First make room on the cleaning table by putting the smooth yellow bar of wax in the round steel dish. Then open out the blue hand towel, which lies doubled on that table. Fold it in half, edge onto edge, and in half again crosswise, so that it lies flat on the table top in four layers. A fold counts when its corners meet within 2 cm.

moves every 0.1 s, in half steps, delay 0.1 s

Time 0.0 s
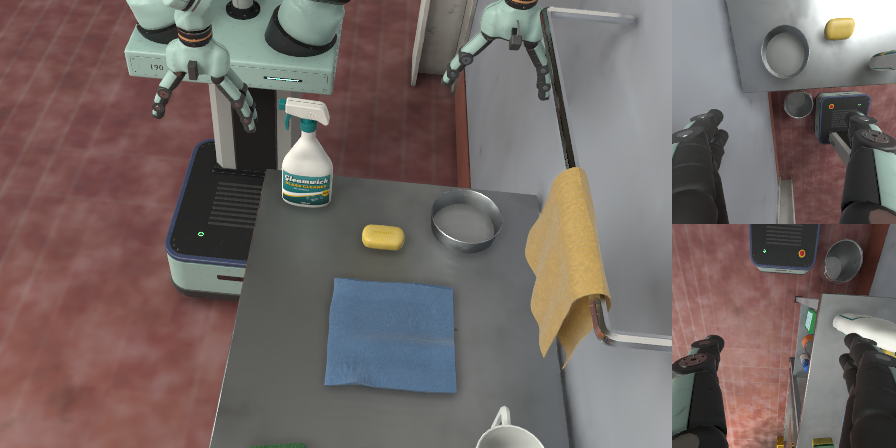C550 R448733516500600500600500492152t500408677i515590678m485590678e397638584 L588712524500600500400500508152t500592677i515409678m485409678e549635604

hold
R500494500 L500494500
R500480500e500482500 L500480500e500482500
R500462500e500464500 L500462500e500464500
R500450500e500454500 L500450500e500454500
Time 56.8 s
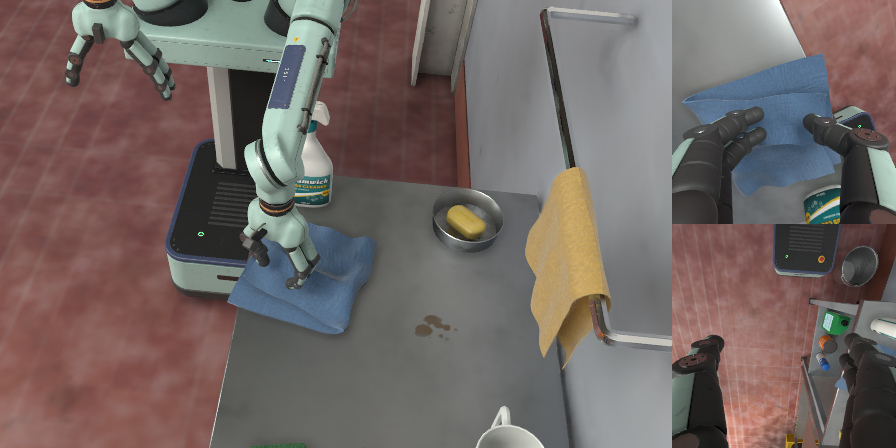C550 R408720522500600500600500492152t500408677i515590678m485590678e375620599 L486774454502600499415502553050t500537676i515465678m485464678e504673536

L500532500
L500530500
L500520500
L500506500
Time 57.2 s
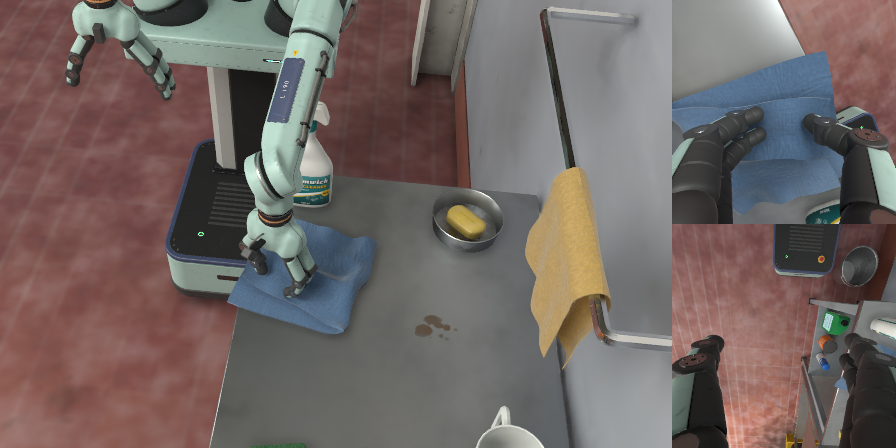C550 R408720522500600500600500492152t500408677i515590678m485590678e375620599 L486780454501600499415501553050t500537676i515464678m485464678e504676535

hold
hold
hold
L496500489498492499500t500500501
L492500479498486499500
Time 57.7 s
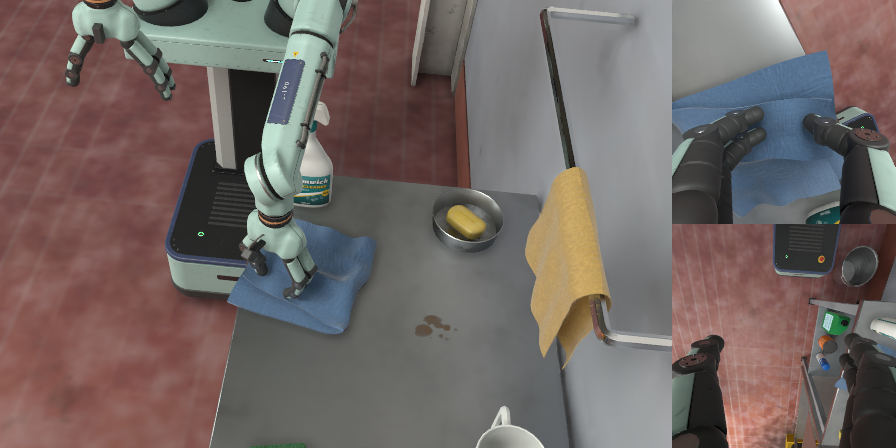C550 R408720522500600500600500492152t500408677i515590678m485590678e375620599 L486779454501600499415501553050t500537676i515465678m485464678e503676535

L486502472497482501500
L487502470496480500500
L487500470496478500500t500501500
L487502470496480500500
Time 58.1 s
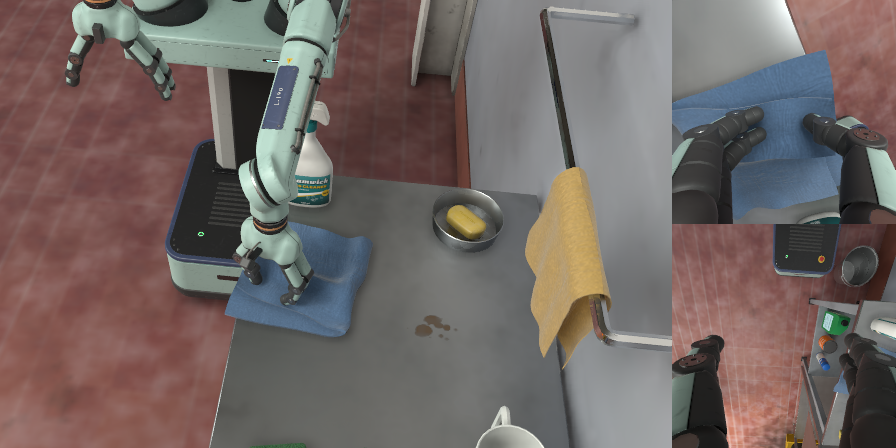C550 R408720522500600500600500492152t500408677i515590678m485590678e375620599 L484779448501600497409502541049t500537677i515465678m485464678e500683533

L488502471496482500500
L489500476496484500500
L491502485497488501500
L496502494
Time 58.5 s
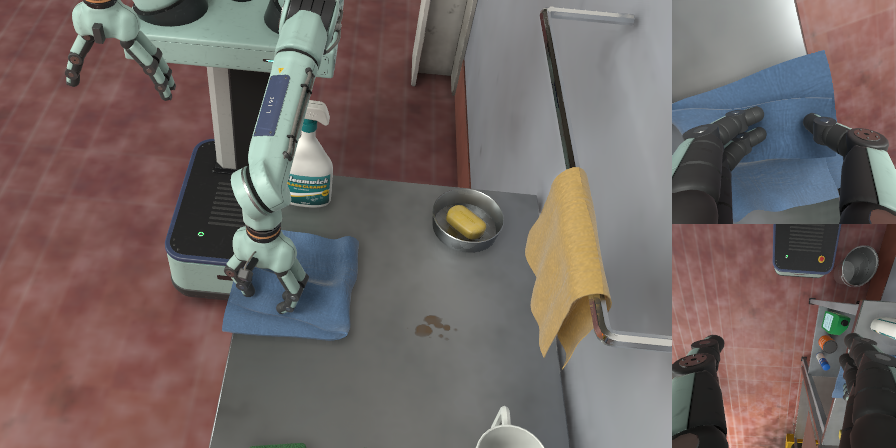C550 R408720522500600500600500492152t500408677i515590678m485590678e375620599 L481779443501600495404503529050t500537677i515465678m485464678e496689531

hold
Lt500500499
hold
L500486504
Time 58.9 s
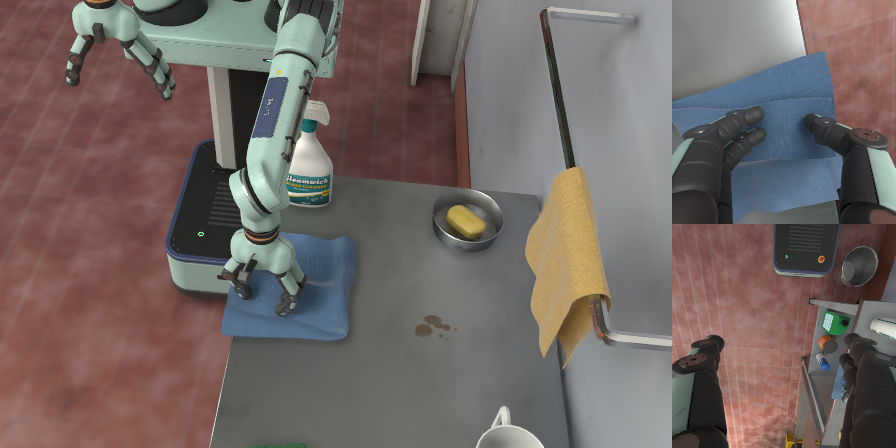C550 R408720522500600500600500492152t500408677i515590678m485590678e375620599 L481780443501600495404502528050t500537676i515465678m485464678e497689531

L502458512
L503442529503496499500
L506448553505490498500t500500501e518416523
L508464569507488499500
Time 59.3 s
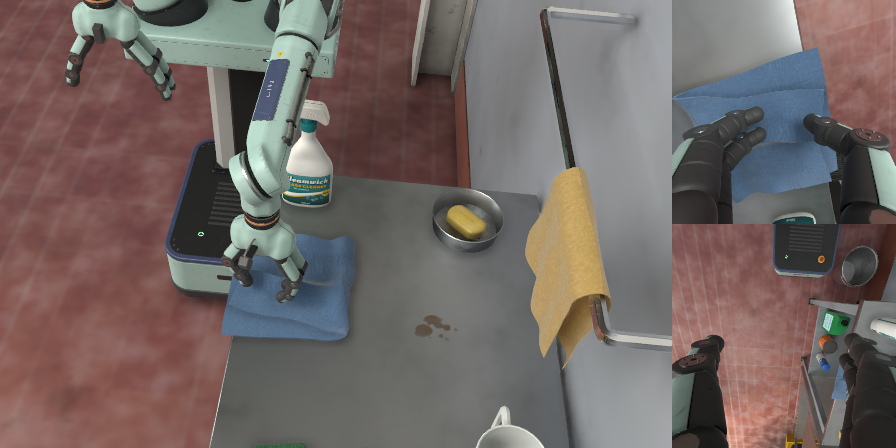C550 R408720522500600500600500492152t500408677i515590678m485590678e375619599 L482770449502600496403503525050t500537676i515465678m485464678e499676535

L507482575506490501500
L508498577
L508518569504498500500
L507534551
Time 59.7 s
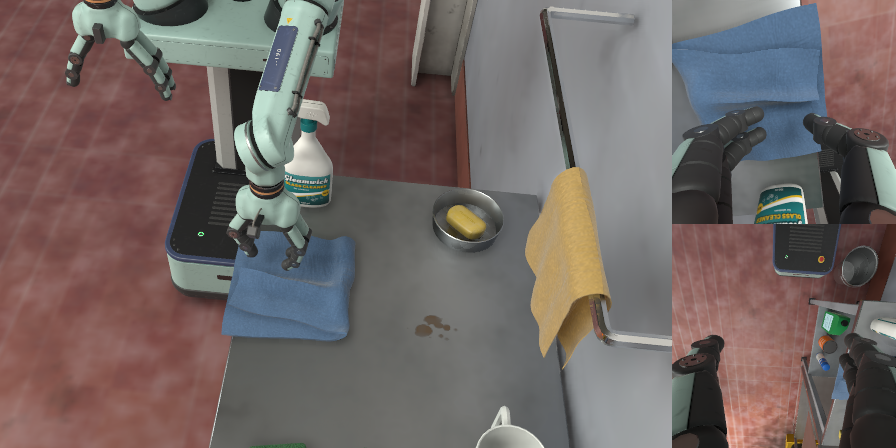C550 R408720522500600500600500492152t500408677i515590678m485590678e375619599 L483769464502600499402502520050t500537677i515465678m485464678e503661542

L503546528
L501548507
L499536487500498500500
L497518471497496501500
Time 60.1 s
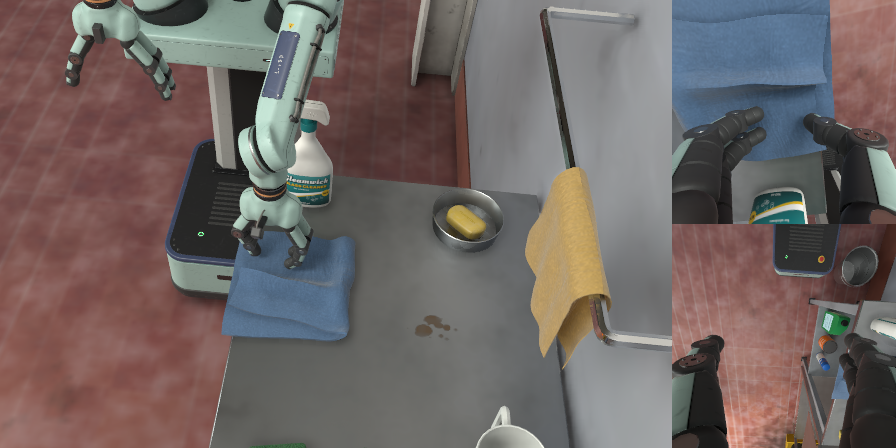C550 R408720522500600500600500492152t500408677i515590678m485590678e375619599 L483778466502600500402502520050t500537677i515465678m485464678e503663540

L495504461496496500500
L495500461496496498500
L496498459496494498500
L496500459496494500500
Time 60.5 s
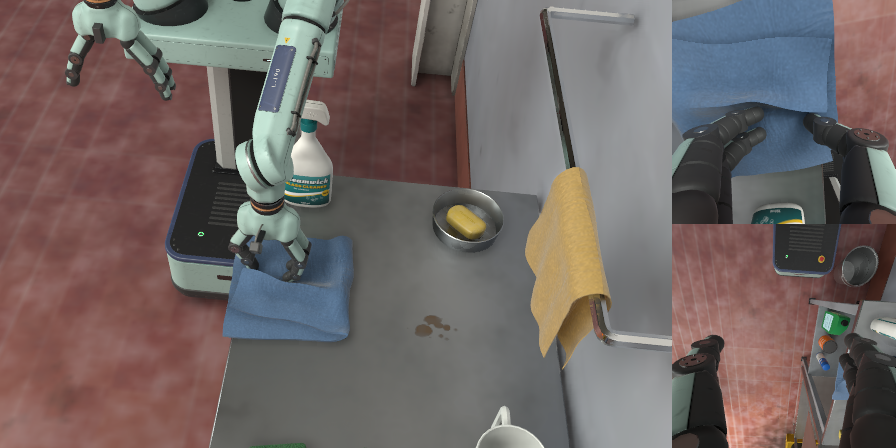C550 R408720522500600500600500492152t500408677i515590678m485590678e375619599 L483779458502600497401503516050t500537677i515465678m485464678e501670537

L496500459496496500500
L496500459496496500500
L495500461496496500500
L497500462496496500500
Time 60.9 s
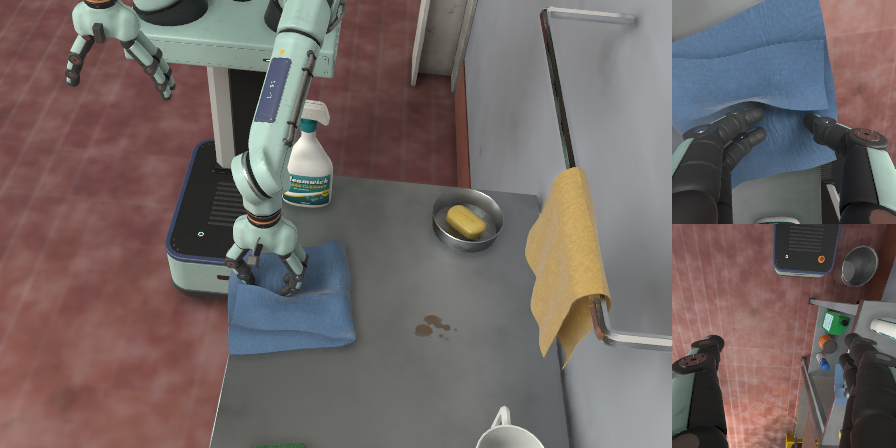C550 R408720522500600500600500492152t500408677i515590678m485590678e375619599 L482779450502600495401503513050t500537677i515465678m485464678e498678534

L498500460496496500500
L498500460496494498500
L496500468
hold
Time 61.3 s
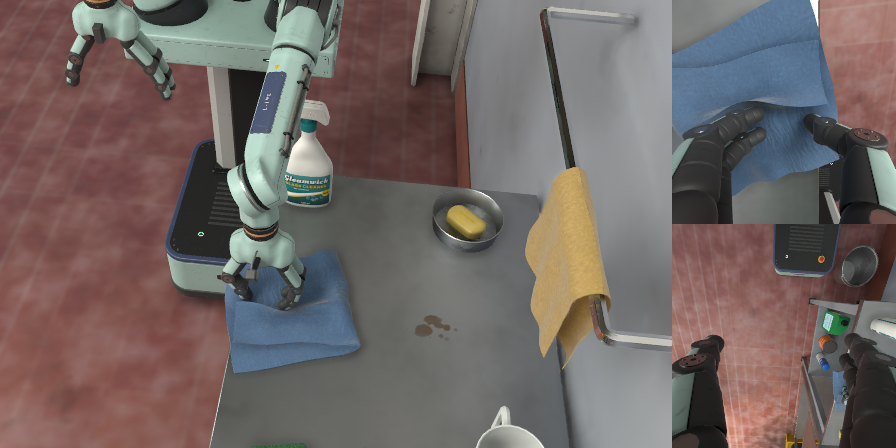C550 R408720522500600500600500492152t500408677i515590678m485590678e375619599 L481779442503600493401504510050t500537677i515465678m485464678e495688532

hold
hold
hold
hold
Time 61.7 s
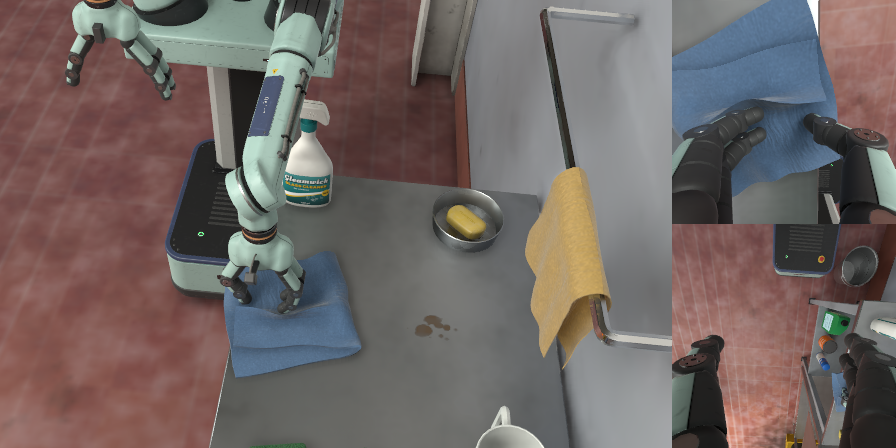C550 R408720522500600500600500492152t500408677i515590678m485590678e375619599 L481779442503600493401504510050t500537677i515465678m485464678e495689532

hold
L503500503499502502500
L508506517501508503500
L517508531504514502500
L524506545506522501500
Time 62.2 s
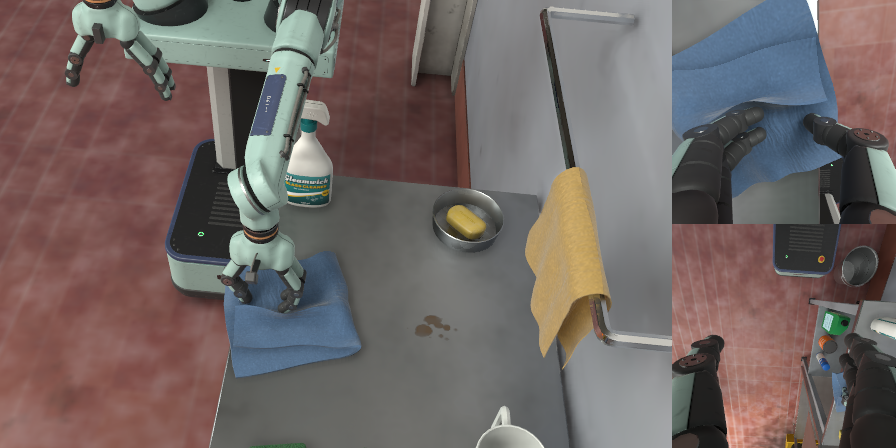C550 R408720522500600500600500492152t500408677i515590678m485590678e375619599 L482780444502600493401502513050t500537677i515465678m485464678e498684532

L529502554509526499500
L531502559509530499500
L530504561506530501500t500500499
L530504561504530500500
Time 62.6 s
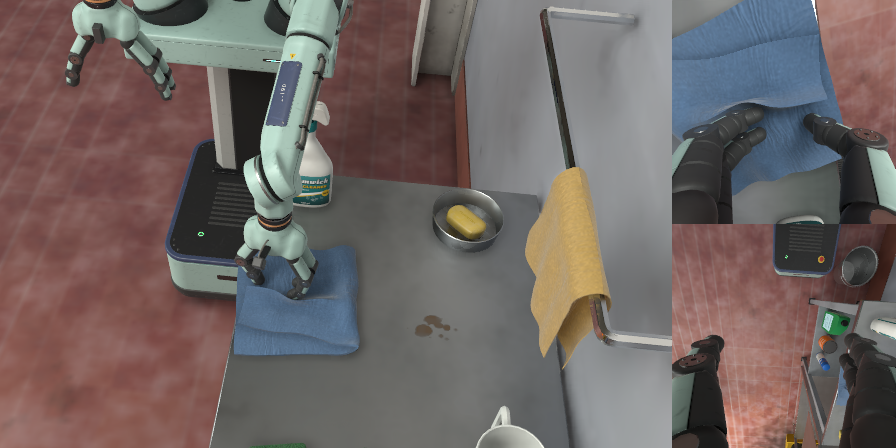C550 R408720522500600500600500492152t500408677i515590678m485590678e375619599 L487780453501600497404502529050t500537677i515465678m485464678e503675535

L529502558503528499500
L525502554503526499500
L522502546502522501500
L512502527
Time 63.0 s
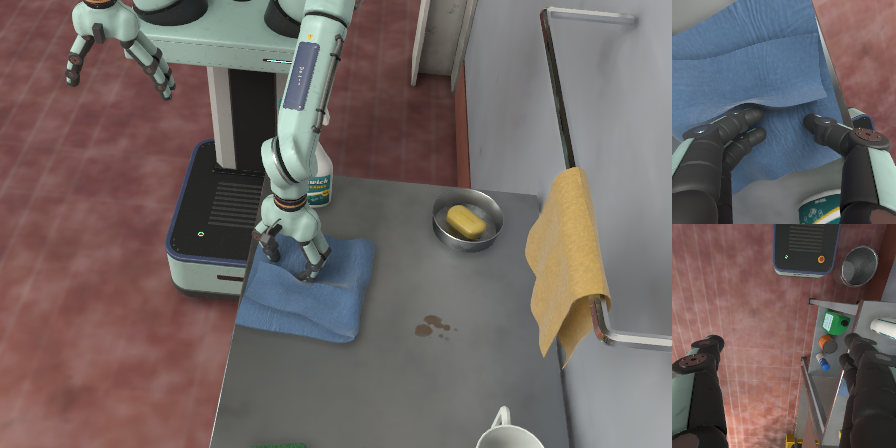C550 R408720522500600500600500492152t500408677i515590678m485590678e375619599 L493780466501600498414502550050t500537676i515465678m485464678e512662541

L507502509502504501500t500500501
hold
hold
hold
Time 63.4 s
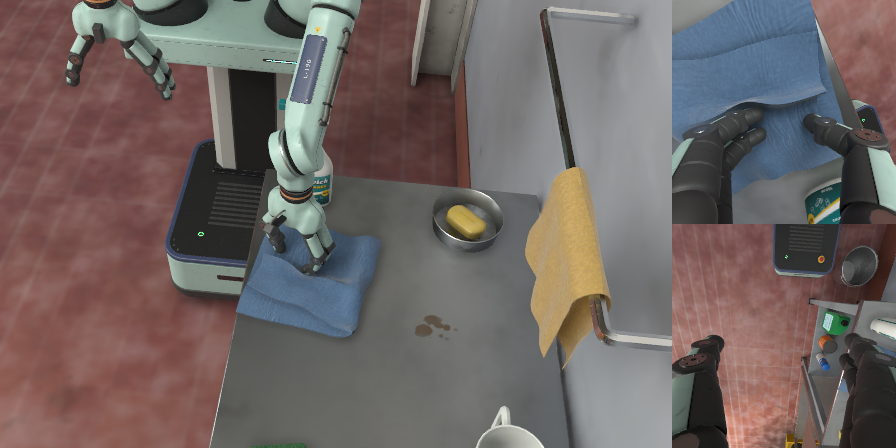C550 R408720522500600500600500492152t500408677i515590678m485590678e375619599 L494780469500600499416501554050t500537677i515465678m485464678e513661541

hold
hold
L500472500t500503500i500496500m500497500
L499442497501500498500t500504500m500496500
L498426495498508499500m500497500
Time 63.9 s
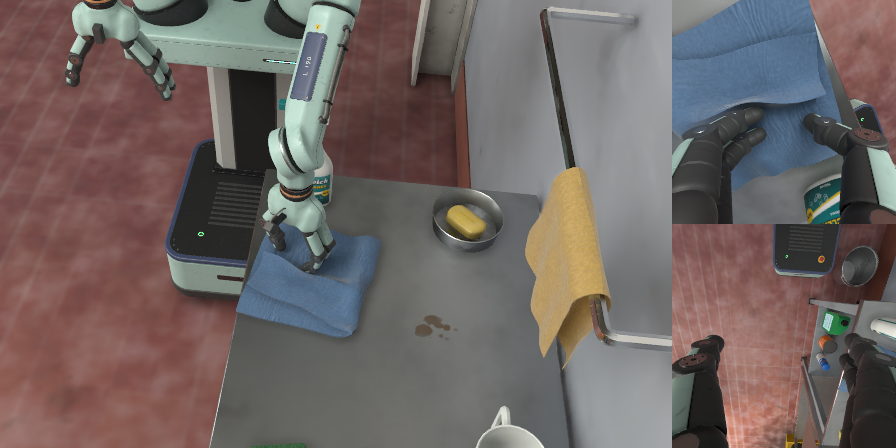C550 R408720522500600500600500492152t500408677i515590678m485590678e375619599 L494776469500600499416501554052t500538677i515463678m485463678e513660542

L496432494500518500500t500501500i500499500
L497450492502526501500
L496470489503534499500
L496482489501538498500
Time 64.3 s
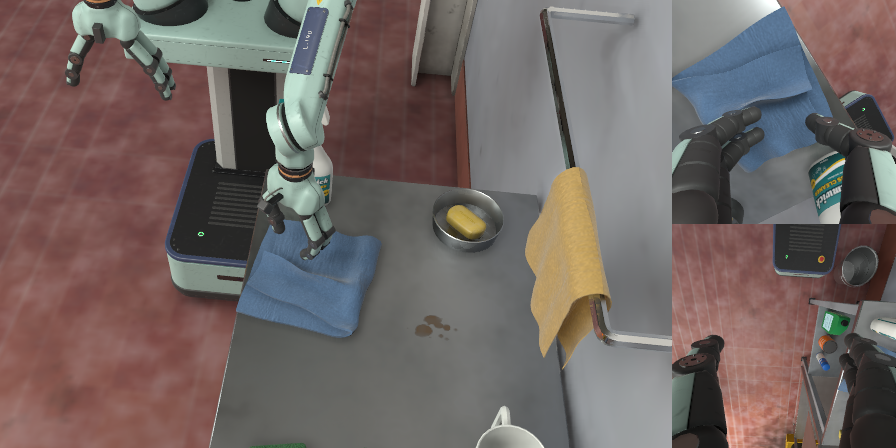C550 R408720522500600500600500492152t500408677i515590678m485590678e375619599 L494764467501600499426501568056t500540677i515461678m485461678e513655545

L495486491500538500500
L497486492500536500500
L498488490500536500500
L496490489502538501500
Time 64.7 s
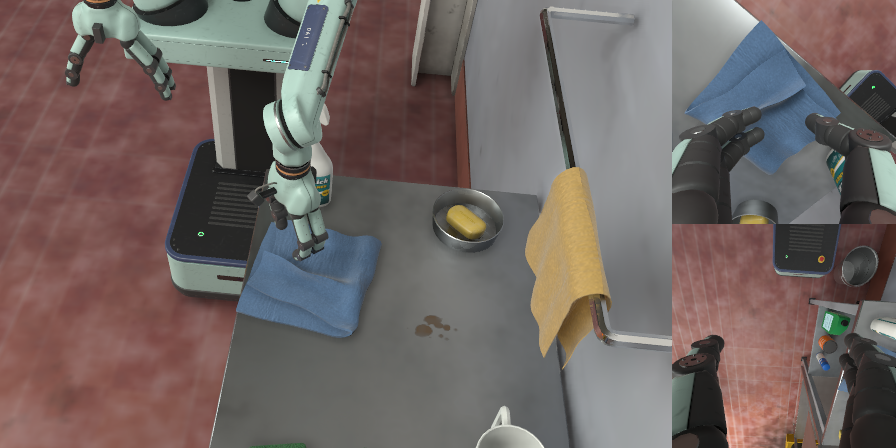C550 R408720522500600500600500492152t500408677i515590678m485590678e375619599 L493761465501600499447501585056t500540677i515461678m485461678e514656545

L495492491502538501500
L495492491500536500500
L497492492500536500500
L495492491500538500500
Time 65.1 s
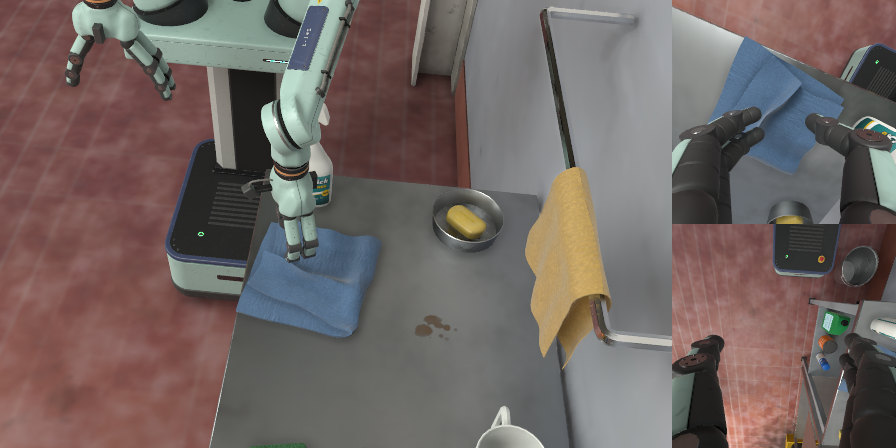C550 R408720522500600500600500492152t500408677i515590678m485590678e375619599 L492759464500600500472500596056t500540677i515461678m485461678e514657544

L496492489500538500500
L496490489500538500500
L495490491500536500500
L497490492501536498500
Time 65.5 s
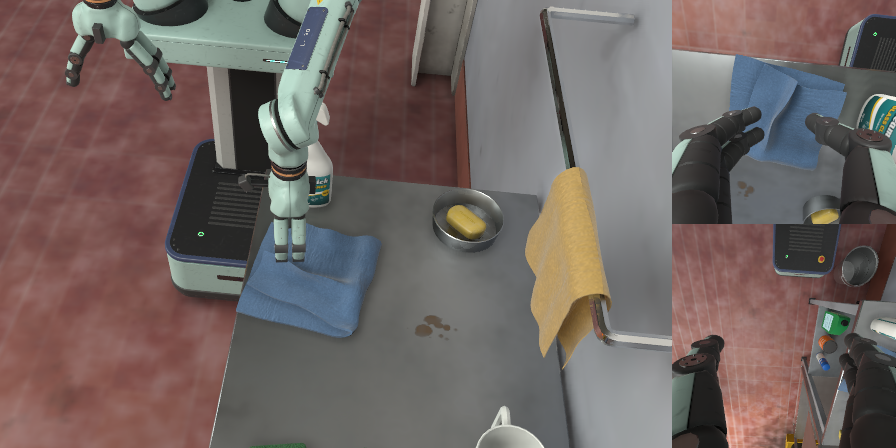C550 R408720522500600500600500492152t500408677i515590678m485590678e375619599 L491757461500600500499500600056t500540677i515461678m485461678e515659543

L497492492501536498500
L495492491502534501500
L496494494502530501500
L500496496500518500500
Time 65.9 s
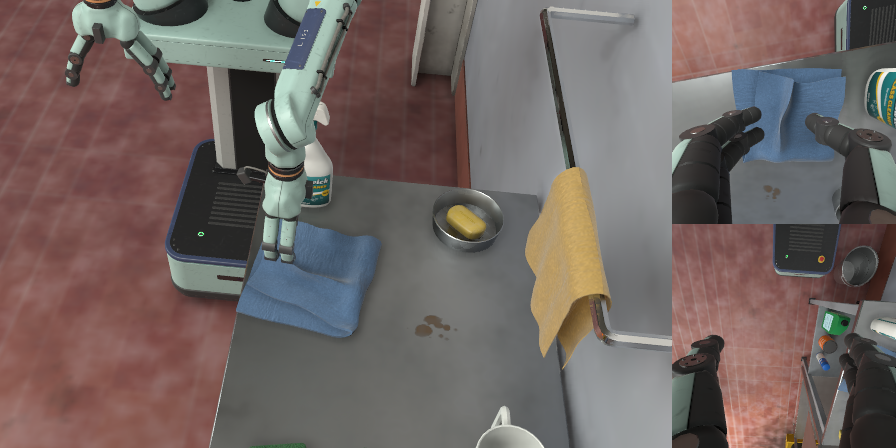C550 R408720522500600500600500492152t500408677i515590678m485590678e375619599 L490755460500600501523499597056t500540677i515461678m485461678e514661541

hold
hold
hold
L490528502497498501500t500503500i500497500m500497500
L481558505497496501500
